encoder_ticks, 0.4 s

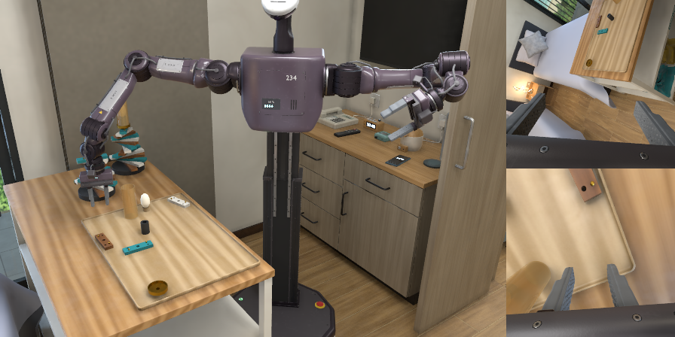R joints 36 100 -79 81 -45 16 -123, 258 -651 95, 5 2 -100, 36 -93 0, 40. L joints 92 100 -69 107 -77 60 158, 387 332 473, 20 -84 -50, -55 33 -77, 110. Torso joints 866. Base. Camera 1786 101 951, -91 -11 -41, -12 99 0
2454,3189,1144,2970,1536,2231,646,40,3092,3185,1261,3265,1168,2732,3845,110,866,0,0,2048

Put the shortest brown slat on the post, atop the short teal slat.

2470,3053,1243,2860,1419,2179,439,40,3092,3186,1261,3266,1168,2732,3845,110,866,0,0,2048
